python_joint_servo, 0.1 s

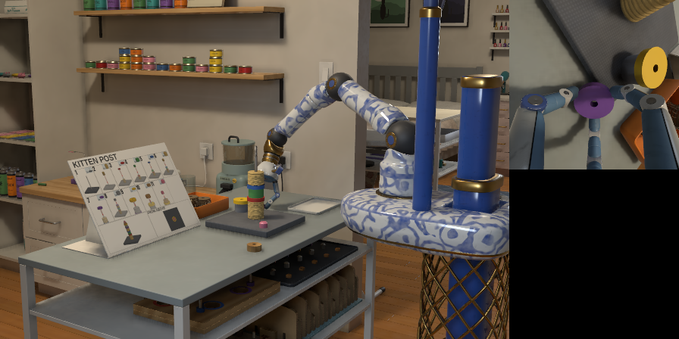R joints 26 60 19 76 15 54 -56, 604 -21 35, 0 50 -87, 86 44 25, 50, tips 0 -32 147, 29 17 146, -29 17 146. Torso joints 510. Base. Camera -749 2000 620, 55 -81 -19, -83 -56 0
arm.servo_j([0.459, 1.052, 0.330, 1.324, 0.264, 0.951, -0.978])
arm.gripper.move(0.050)
arm.move_thumb(0.000, -0.032, 0.147)
arm.move_index(0.029, 0.017, 0.146)
arm.move_middle(-0.029, 0.017, 0.146)
torso.move(0.510)
base.move(0.000, 0.000, 0.000)

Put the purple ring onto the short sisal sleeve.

arm.servo_j([0.467, 0.995, 0.335, 1.332, 0.257, 1.001, -0.971])
arm.gripper.move(0.035)
arm.move_thumb(0.000, -0.023, 0.144)
arm.move_index(0.018, 0.010, 0.143)
arm.move_middle(-0.018, 0.010, 0.143)
